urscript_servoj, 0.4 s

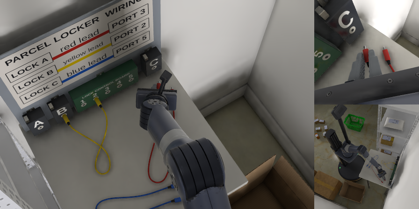R joints -3 58 73 110 -18 87, 730 -31 902, 65 -26 -71, -37 -93 0, 11. Torso joints 535. Camera 114 162 2192, 40 -12 -91, -31 -95 -1
servoj([-0.0518, 1.0163, 1.2828, 1.9198, -0.3191, 1.5233])
rq_move(229)
set_torso([0.535])

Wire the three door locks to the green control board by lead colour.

servoj([-0.1103, 0.9293, 1.3418, 1.9702, -0.3435, 1.3829])
rq_move(255)
